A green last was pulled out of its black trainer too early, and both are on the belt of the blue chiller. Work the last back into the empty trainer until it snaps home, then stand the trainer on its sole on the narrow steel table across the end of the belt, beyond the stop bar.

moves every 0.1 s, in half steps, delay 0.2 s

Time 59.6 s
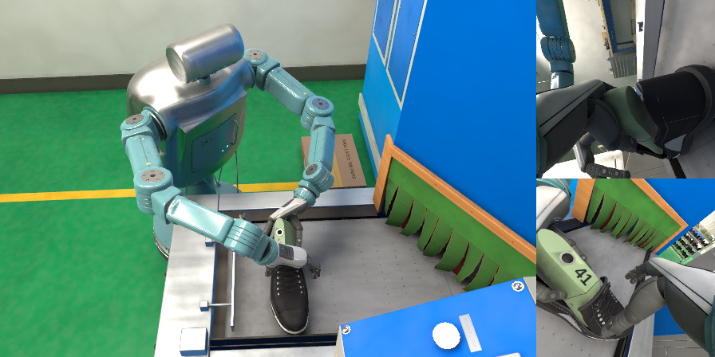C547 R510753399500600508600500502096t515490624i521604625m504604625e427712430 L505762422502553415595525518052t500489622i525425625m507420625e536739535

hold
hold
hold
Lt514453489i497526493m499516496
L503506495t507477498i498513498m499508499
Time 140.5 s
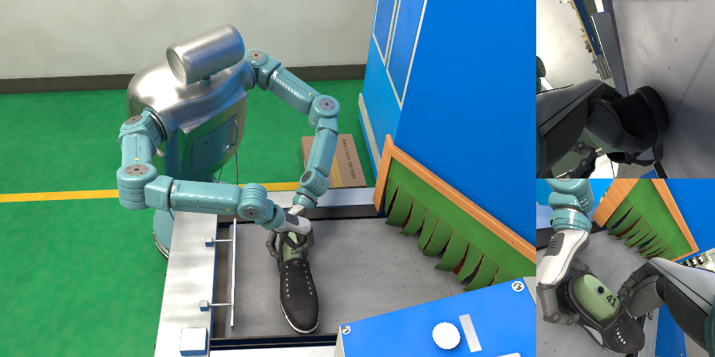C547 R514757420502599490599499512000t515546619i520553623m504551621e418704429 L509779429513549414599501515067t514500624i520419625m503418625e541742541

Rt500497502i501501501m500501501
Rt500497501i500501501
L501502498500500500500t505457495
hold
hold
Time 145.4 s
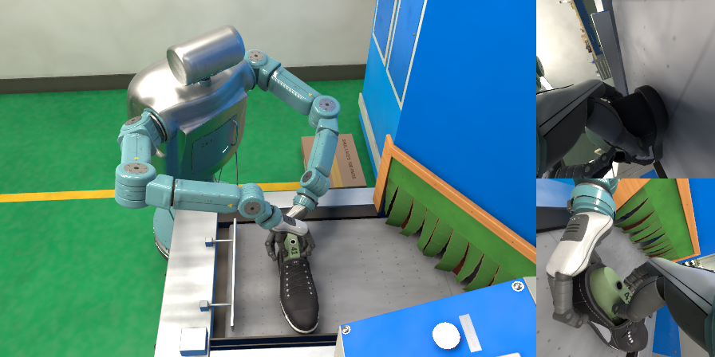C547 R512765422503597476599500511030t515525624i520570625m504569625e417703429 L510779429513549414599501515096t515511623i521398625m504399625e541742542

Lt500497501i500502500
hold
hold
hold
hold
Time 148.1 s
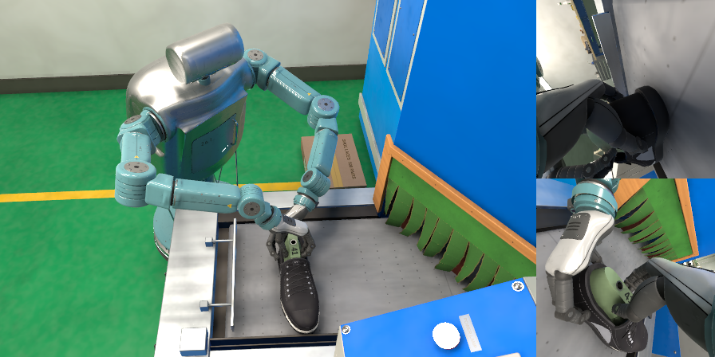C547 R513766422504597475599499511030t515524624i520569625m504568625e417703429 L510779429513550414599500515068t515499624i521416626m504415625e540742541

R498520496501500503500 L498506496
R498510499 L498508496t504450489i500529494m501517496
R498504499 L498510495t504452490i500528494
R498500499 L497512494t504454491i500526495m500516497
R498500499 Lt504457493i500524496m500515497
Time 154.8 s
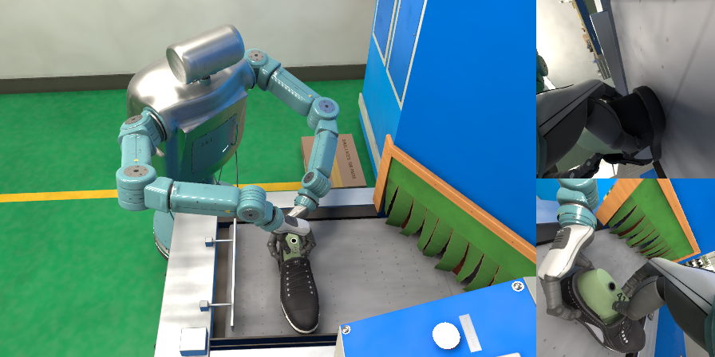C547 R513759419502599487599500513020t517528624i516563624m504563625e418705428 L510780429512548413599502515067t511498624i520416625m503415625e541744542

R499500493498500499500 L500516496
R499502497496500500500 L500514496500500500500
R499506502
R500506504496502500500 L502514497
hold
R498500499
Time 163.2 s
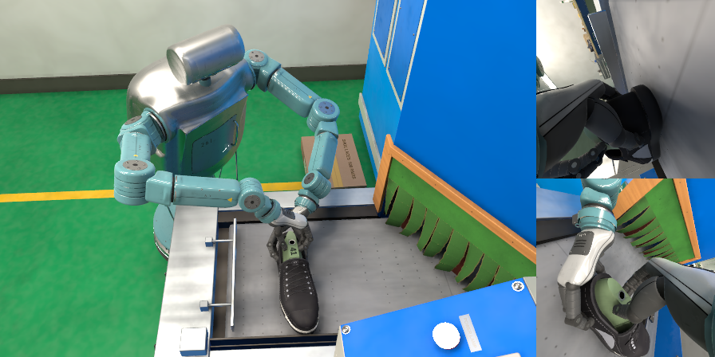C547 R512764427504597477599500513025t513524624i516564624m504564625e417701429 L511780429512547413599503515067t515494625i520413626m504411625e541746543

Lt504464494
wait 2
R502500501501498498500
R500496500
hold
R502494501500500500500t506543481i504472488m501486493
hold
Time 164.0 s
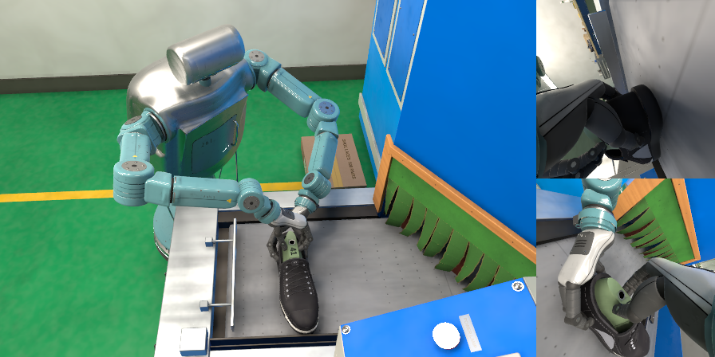C547 R512764427504597477599499514025t514524624i516564625m504564625e416702429 L511780429512547413599503515067t515494625i520413626m504411625e541746543

hold
hold
R502492501500498500500
R500492500
hold
hold
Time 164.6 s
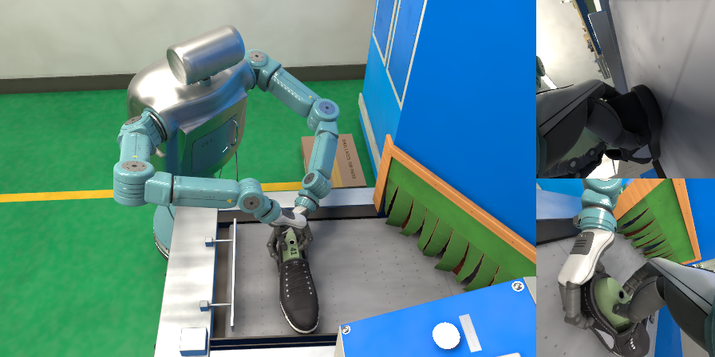C547 R512764426504597478599500515025t514525624i517564625m504564625e416702429 L511780429512547413599503515067t515494625i520413626m504411625e541746543

R502492501
Rt505542481i503471487m501485493
hold
hold
R501490503500498500500
R499490502
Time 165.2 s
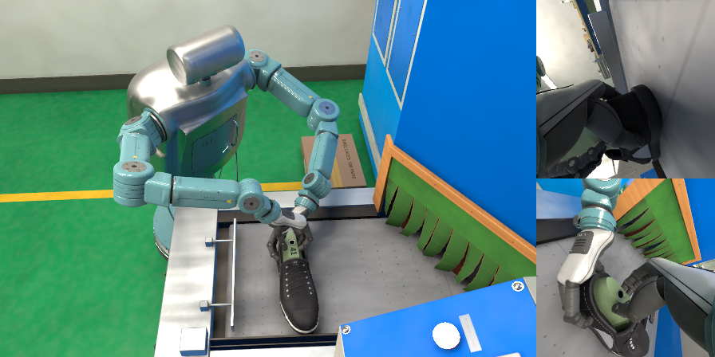C547 R512764426504597477599499515025t516525624i521564625m504564625e416702429 L511780429512547413599503515067t515494625i520413626m504411625e541746543

hold
R501490503500498500500
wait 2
R502490501
R500488500
hold
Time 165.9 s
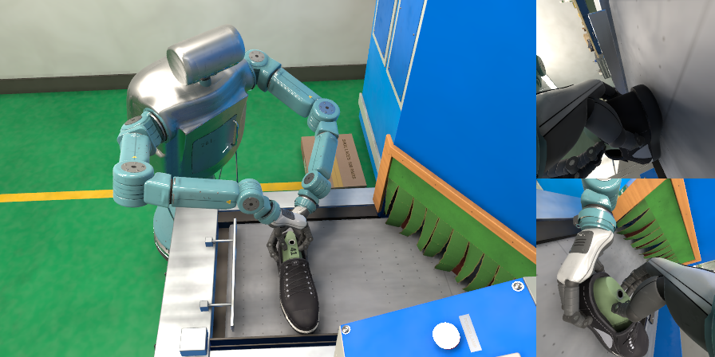C547 R512763426504597477599499516024t516525624i521564625m504564625e416702429 L511780429512547413599503516067t515494625i520413626m504411625e541746543

hold
R502490501
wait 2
L501512498503502499500
Rt502542481i499470486
hold
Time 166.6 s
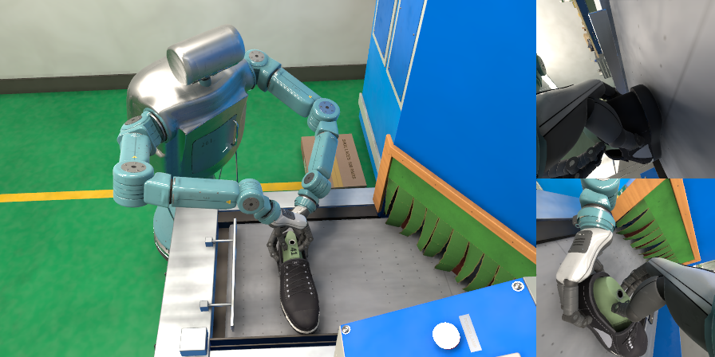C547 R512763426504597478599499516024t516525624i521564625m504563625e416702429 L511780429512547413599503515067t515494625i520413626m504411625e541746543

R499492502 Lt505465495i500524497m500511499
R501504503
R500516504500498500500
R499522502
R498528499e507506499
R498534499 Lt505462494i500524497
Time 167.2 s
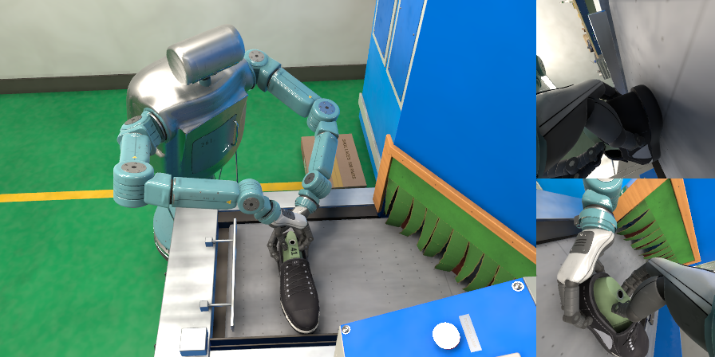C547 R512764426506597477599498517024t516524624i519564625m504563625e416703429 L511780429512547413599502515067t515495625i520413625m503412625e540746542

R499536497
R499538497t505544480i501472487m501487494 L499504497
R498536496 L501502498
R497528498 L500500500
R497518501
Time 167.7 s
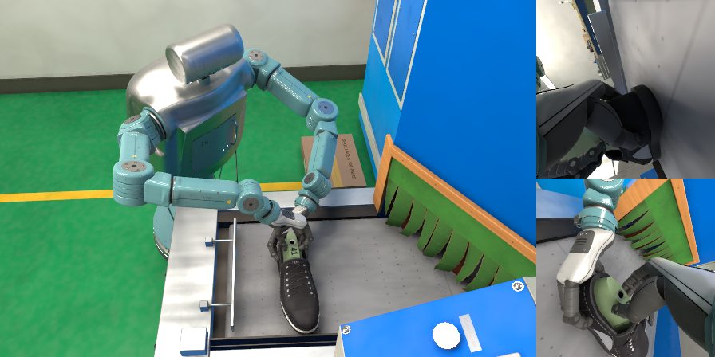C547 R513764426506597477599498516025t515523624i519563625m504562624e416702429 L511780429512547413599502515067t516495625i520414625m504412625e540746542

R497510501 L500500500
R496504502
R496502502
hold
Lt503462494i500525497m501512499
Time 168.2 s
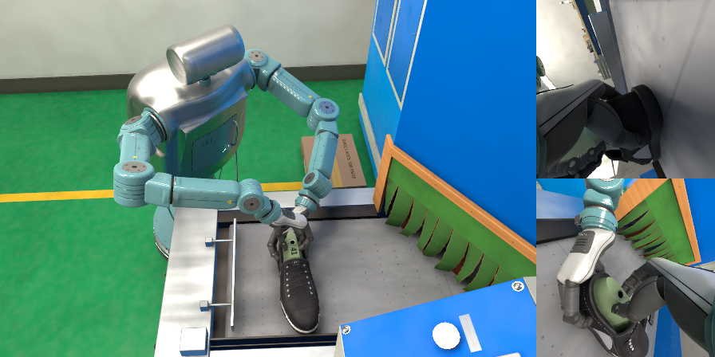C547 R512764426505597477599499517024t516524624i519564625m504563625e416702429 L511780429512548413599502515067t516495625i520413625m504412625e541745542

L500500500
Rt503534488i501478491m500490495 Lt502471497i500519498m500509499
R499502502500498500500t501512498i500492498m500496499 Lt501490500i500506500m500503500
R500500500t500499500i499500500m500501500 L500500500t500501500i500499500m499499500
Ri499501500m500502500 Lt500501500i500499500m500499500
Rt500499500i500502500m500503500 Lt500501500i500498500m500498500
Rt500499500i500502500m500503500 Lt500501500i500498500m500498500
Rt500496499i500506499m500506500 Lt500505500i500494500m500494500
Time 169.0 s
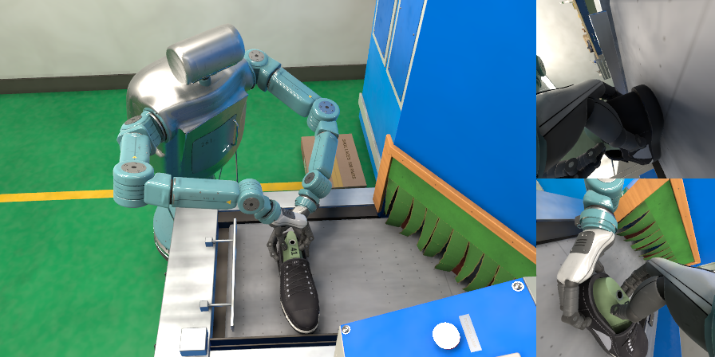C547 R513763426506597477598498518029t516521624i519565625m504564625e416702429 L511780429512548413599502515071t516497625i521411625m504410626e540745542

Rt499492499i501511500m500511500 Lt500510500i500489500m500490500
Rt499489499i501515500m500515500 L499498502t500508500i500491500
R499502493t499487500i501517500m500518500 L498488520
R502502485498502499500t500485500i501518500m500518500 L496478539e533466530
R501500482496502500500t500484501i501518500m500518500 L493474549e537458537
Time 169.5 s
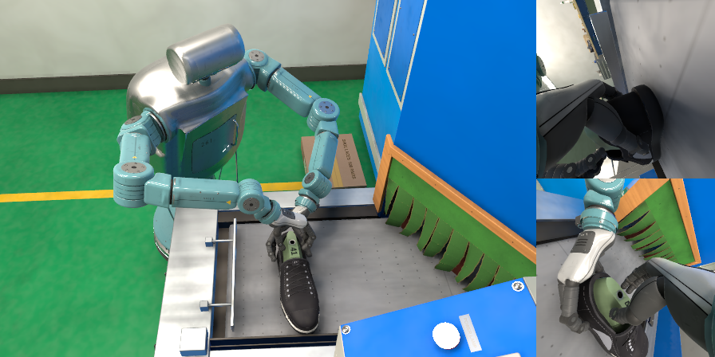C547 R512764426505597477598499518057t515510624i520582625m504582625e416703429 L511779431512548413599502515092t516507625i521400626m504400626e542744544

R501500482496502500500t500483499i501514500m500518500 L493474549e532458537
R501500482t500488499i500509500m500513500 L493474549e529458537
R501502482497502501500i500507499 L495472550e527454538
R502502480497502501500 L502466554e526450543
R501500482496502500500 L509456558
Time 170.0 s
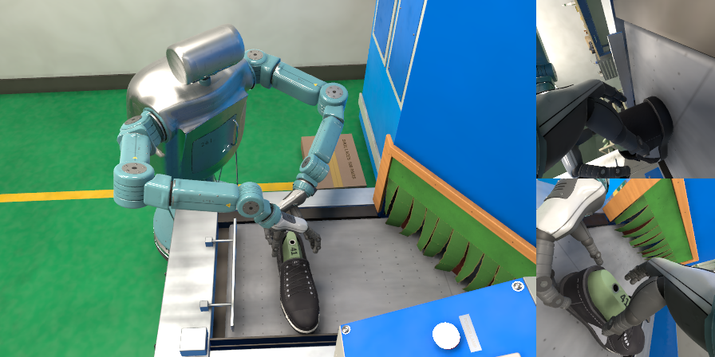C547 R513764421505597475599499516096t515489623i521603625m504605625e416703429 L509773443512548413599502515092t516507625i521400626m504400626e550732554

R501500482496502500500 L516448562
R501500482 L519442564
R501502482497502501500 L521442565
R501502482497504501500 L522442563e513466570
R501502482496504500500 L522442563e510470572
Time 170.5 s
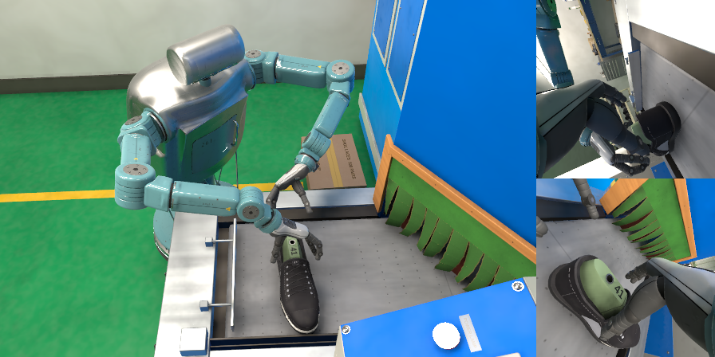C547 R513764416505596472599499515096t515488623i521605625m504606625e417704429 L512760459512548413599502515092t516507625i521400626m504400626e557720570

R500502484 L519444559e507482568
R501512489 L513466537e503492543
R501522494
R501526498
R499526502e504502500 L499500497
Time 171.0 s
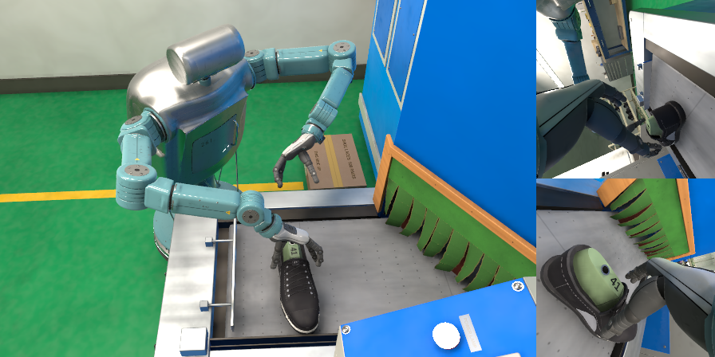C547 R513766413504595470599500513096t515488623i521604625m504606625e418705428 L517748472512548413599502515092t516507625i521400626m504400626e558715583

R499528502
R500528500 L500500500
R500528500
R500526500
R500526500
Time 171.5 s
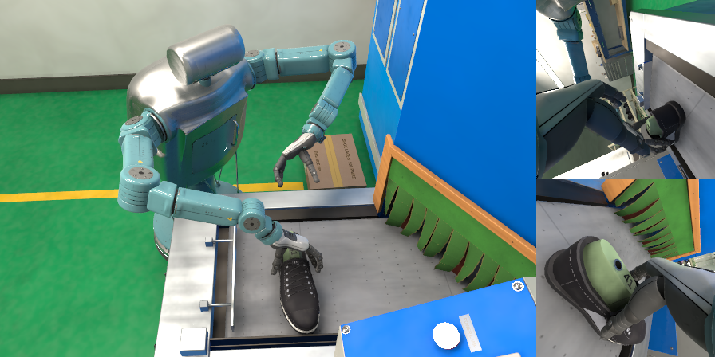C547 R513773413504595470599500513096t515488623i521604625m504606625e419707428 L517748472512548413599502515092t516507625i521400626m504400626e558715583

R500526500
R500516500
hold
hold
R500502500i500499500m500494500
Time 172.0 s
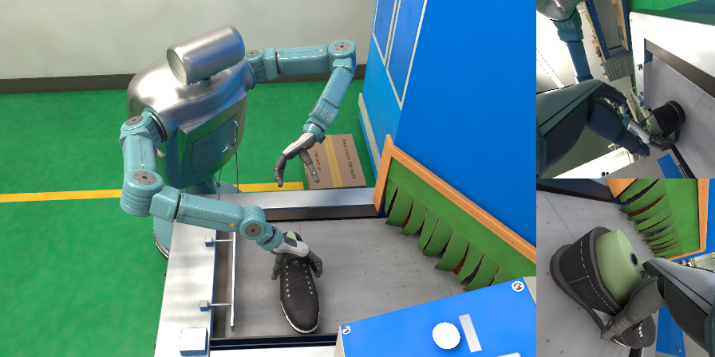C547 R513778413504595470599500513096t515488623i521605624m504606625e420709428 L517748472512548413599502515092t516507625i521400626m504400626e558715583

R502502501m500488500
Rm500488500
Rm500488500
Rm500488500
Rm500488500
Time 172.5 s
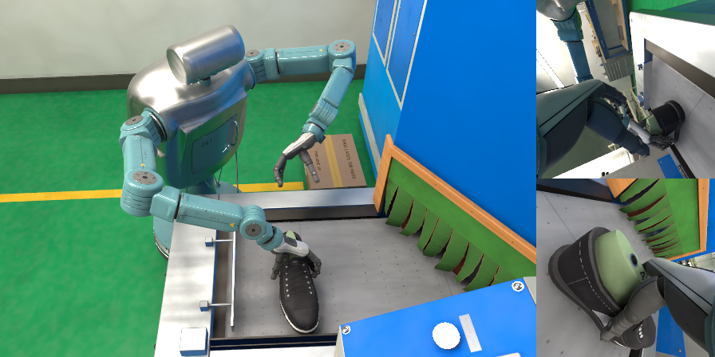C547 R513778413504595470599500513096t515485622i521602625m504592625e420709428 L517748472512548413599502515092t516507625i521400626m504400626e558715583

Rt501520505i500492502m500496500
Rt501540505i500480503m500492499
Rt502556502i499471502m501487498
Rm501485498
Rm500484497
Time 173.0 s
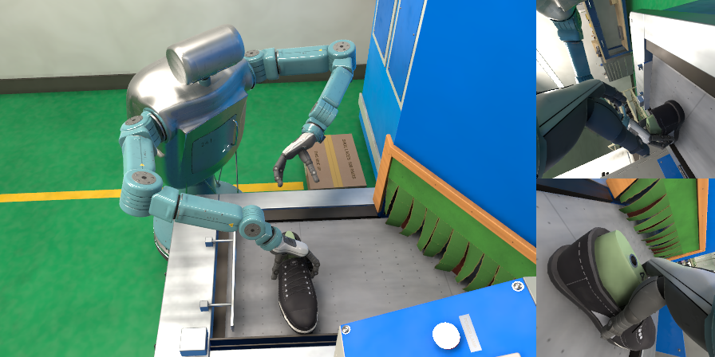C547 R513778413505595470599499513086t515492624i521596627m504589625e419709428 L517748472512548413599502515092t516507625i521400626m504400626e558715583

R504504500i500474501m500484497
hold
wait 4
R504494505
R503484511
R503476515
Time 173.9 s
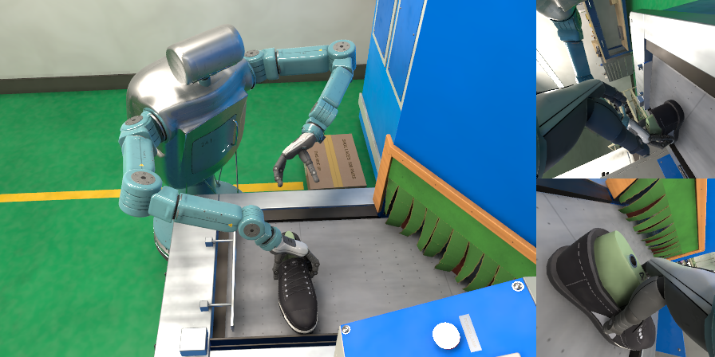C547 R513777413505595470599499513082t514495624i521595627m504589625e419709428 L517748472512548413599502515092t516507625i521400626m504400626e558715583

R503468515
R502462513
R499460513
Re495482504
R500484504
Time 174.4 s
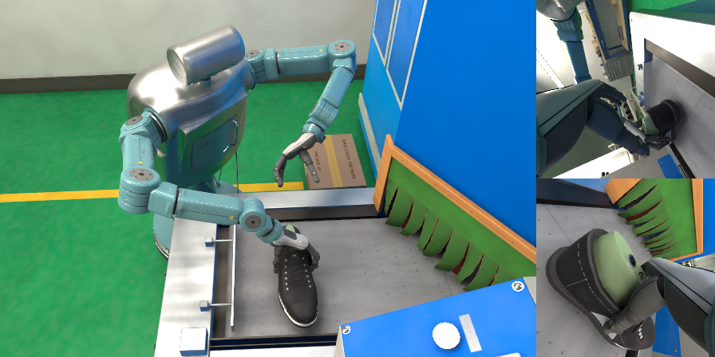C547 R513772416504595470599500513082t515495624i521595627m505589625e418706428 L517748472512548413599502515092t516507625i521400626m504400626e558715583

hold
L500500500
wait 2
R499492502
R499490502
hold
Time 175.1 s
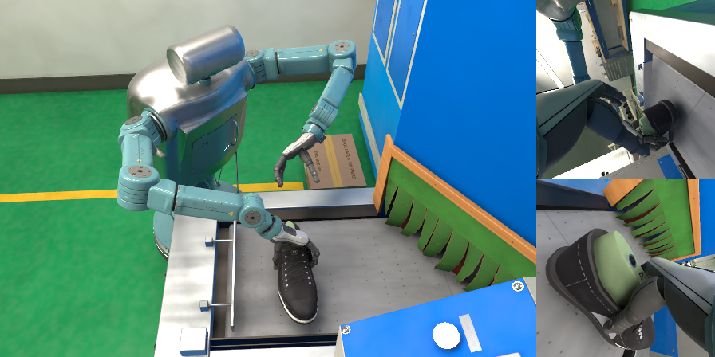C547 R513771416504595470599500513082t515495624i521595627m505589625e418705429 L517748472512548413599502515092t516507625i521400626m504400626e558715583

Rt503544500m499484498
hold
hold
R501488503e497506498 L497494501e501512503
R500474504498500499500e490520494 L496480502498500499500e500534504
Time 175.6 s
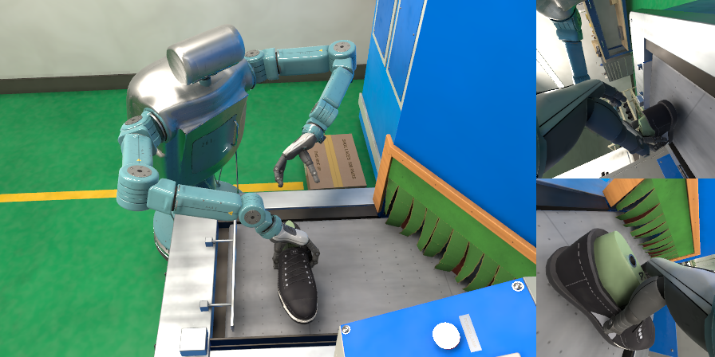C547 R513770416504595470599500513082t515495624i521594627m505589626e418705429 L517748472512548413599502515092t516507625i521400626m504400626e558715583

R498456503e484522496 L498464503e494544506
R496442502e486518501 L498450503e487542502
R499436502e492508507 L499444502e481530496
R501442503e497500510 L499450502e480516495
R502450504e500492512 L500458500e480504495
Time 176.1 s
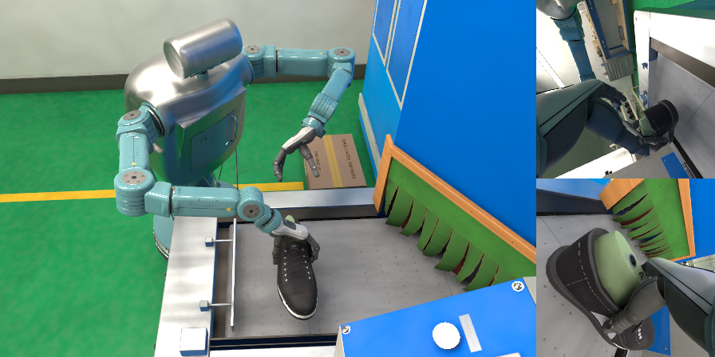C547 R513761417504595469599499513082t516495624i521594627m504588626e415709428 L516739472512547413599502515092t516507625i521400626m504400626e556724583

R501454503e499490513 L500462500498500499500e480500495
R501456503e501488514 L500464500e479496497
R501456503t501545500i500476501e503490515 L500462500e476496493
R501456503e506494517 L500462500e474498490
R500462500e507498520 L500468500502500501500e471502490
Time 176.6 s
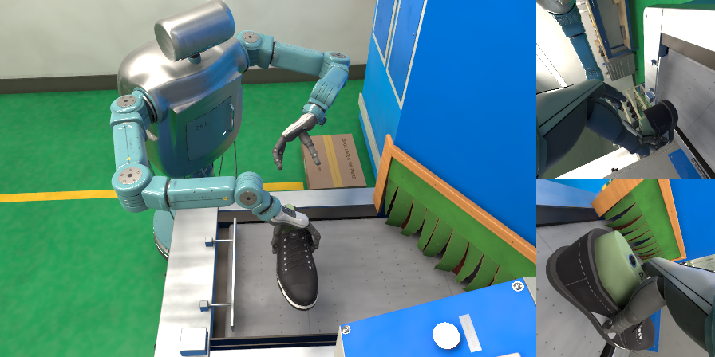C547 R513750417504595469599499513082t516495624i521594627m504588626e416707432 L517728472512547412599502515092t516507625i521400626m504400626e550724582

R502476501e510504519 L500482500e471510490
R502490501500500500500e508516514 L500496500e479518493
R501498503
hold
hold
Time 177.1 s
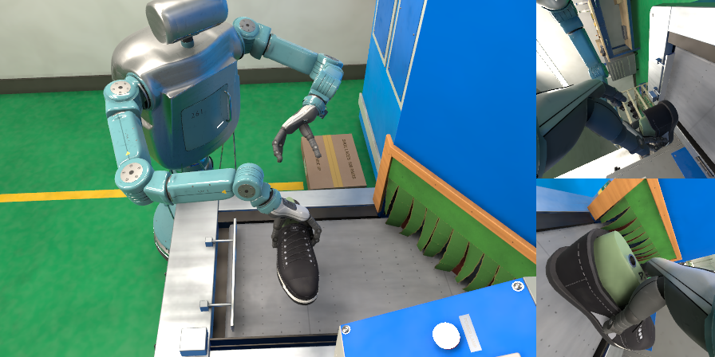C547 R513746417504595470599500513082t515495624i521594627m504589626e417710436 L517723472512548413599502515092t516507625i521400626m504400626e544726580

L499496502
R491490504
R470494508500502500500
R443496516
R420498524501504498500
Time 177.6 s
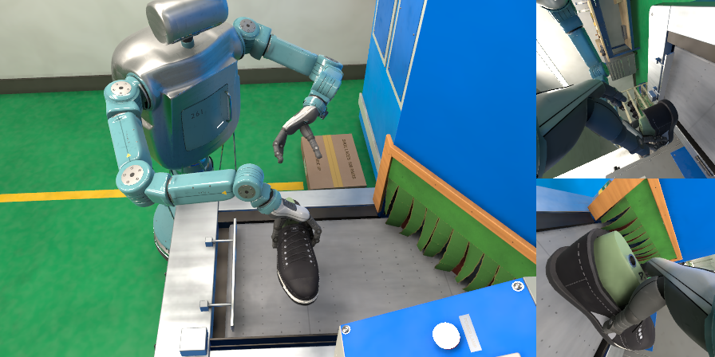C547 R512746417504595469599500513082t515495624i521594627m504589626e414710435 L517723472512548413599502515092t516507625i521400626m504400626e544726580

R405498526501504498500
R399498528501504498500
R396498529
R398500530502504501500e394488504
R398502530503504499500e396482513 L499498502
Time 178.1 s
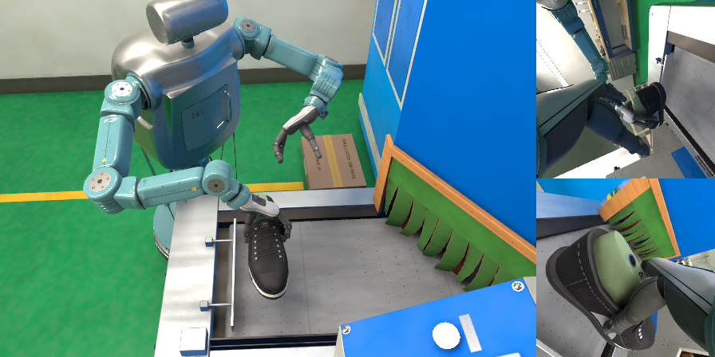C547 R487747423505595469600497509082t515495624i522594627m504589626e389712432 L517723472512547413599502515092t516507625i521400626m504400626e544726580

R399500528503504499500e392480520
R397500527502504501500e397476527
R397504527502504501500e397468536
R397508524500504500500
R398514518500504500500
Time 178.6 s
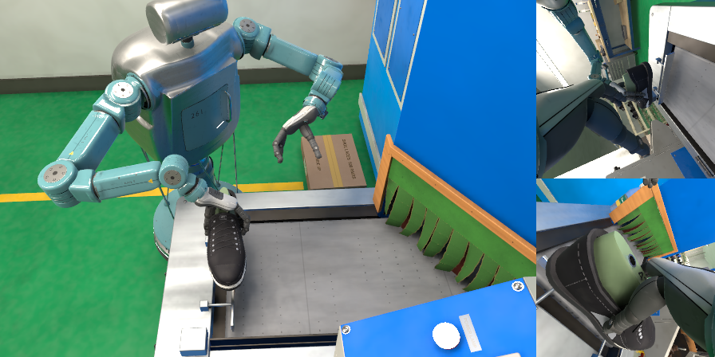C547 R460749431505595470600496506082t515495624i522594627m504589626e361706439 L517723472512547413599502515092t516507625i521400626m504400626e544726580

R405524513
R422536508
R442546504502500501500
R469554503
R489556503t501544500
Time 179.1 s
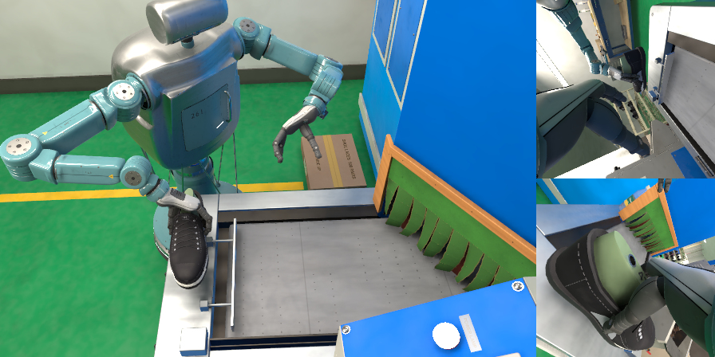C547 R439756433505595470600496504082t515495624i522594627m504589626e341697452 L517723472512547413599502515092t516507625i521400626m504400626e544726580

R501550503
R501540503
R499526502
R499518502
R499514502
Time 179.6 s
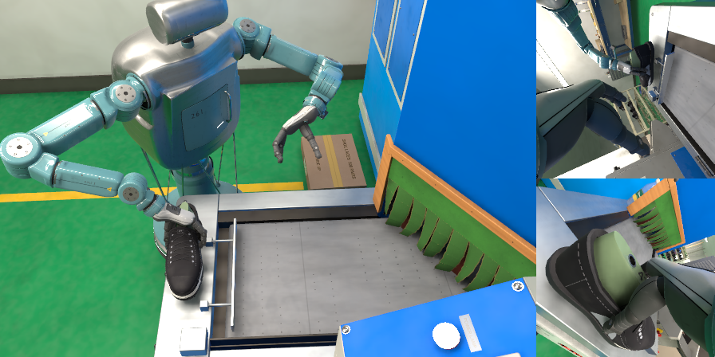C547 R436771434505595471600496504082t515495624i522594627m504589626e343699450 L517723472512547413599502515092t516507625i521400626m504400626e545726580

R501510503
R501502503
hold
hold
R500502500t501526503i499486502m500491499
